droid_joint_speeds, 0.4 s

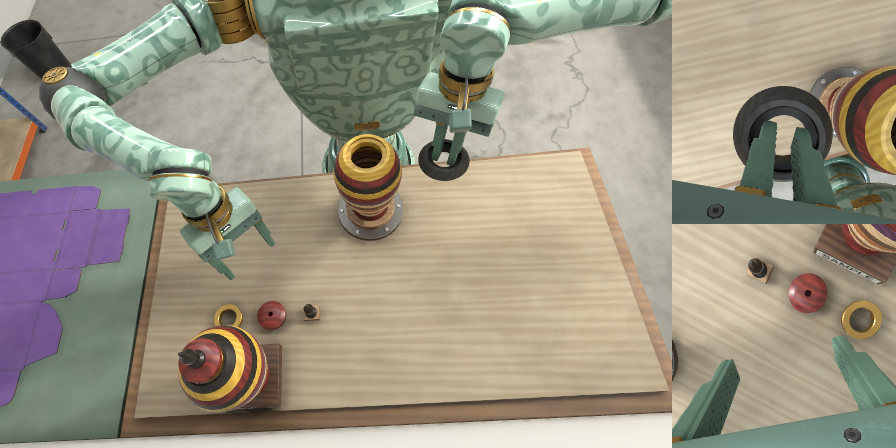R joints 105 54 -90 108 121 -97 46, 507 -231 1040, 19 15 -97, 62 -79 0, 78. L joints 126 39 -94 124 136 -100 87, 396 113 1123, 19 -9 -98, -48 -87 -1, 14. Torso joints 315. Base. Camera 771 -21 1679, -43 -8 -90, 5 99 -11

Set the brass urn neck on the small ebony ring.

[-0.45, 0.02, 0.04, -0.50, -0.31, 0.31, -0.68, 0.30, 0.15, -0.54, 0.09, -0.21, 0.14, 0.10, 0.15, 0.84, 0.000, 0.000, 0.000, 0.000]
